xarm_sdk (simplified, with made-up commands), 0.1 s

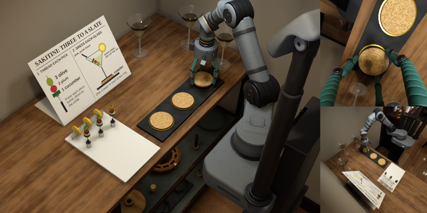R 467 -304 45, 0 0 -100, 34 94 0, 94. Camera -268 945 1369, 42 -54 -73, -78 -62 1
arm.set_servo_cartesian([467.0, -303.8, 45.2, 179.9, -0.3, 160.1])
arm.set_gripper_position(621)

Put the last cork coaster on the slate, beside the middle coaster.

arm.set_servo_cartesian([465.4, -304.6, 44.2, 179.9, -0.4, 160.1])
arm.set_gripper_position(597)
